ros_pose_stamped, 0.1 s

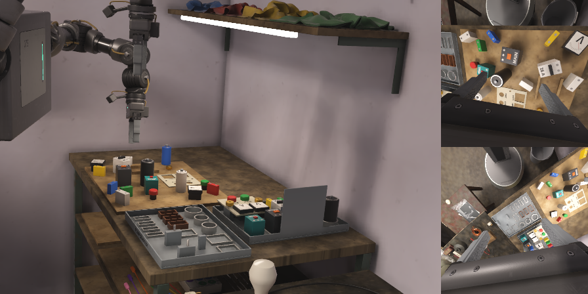R 382 60 450, 0 0 -100, 0 100 0, 110. L 330 485 154, 2 -28 -96, -21 94 -28, 110. Camera 514 -1391 628, 6 97 -25, 100 -4 7
right_pose: {position: {x: 0.3818, y: 0.0603, z: 0.4504}, orientation: {x: -0.001, y: 1.000, z: 0.000, w: 0.000}}
right_gripper: {position: 0.1100}
left_pose: {position: {x: 0.3303, y: 0.4846, z: 0.1543}, orientation: {x: 0.108, y: -0.984, z: 0.141, w: 0.004}}
left_gripper: {position: 0.1100}

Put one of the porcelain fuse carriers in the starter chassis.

right_pose: {position: {x: 0.3818, y: 0.0603, z: 0.4503}, orientation: {x: -0.001, y: 1.000, z: 0.000, w: 0.000}}
left_pose: {position: {x: 0.3451, y: 0.4611, z: 0.1368}, orientation: {x: 0.081, y: -0.988, z: 0.135, w: 0.007}}
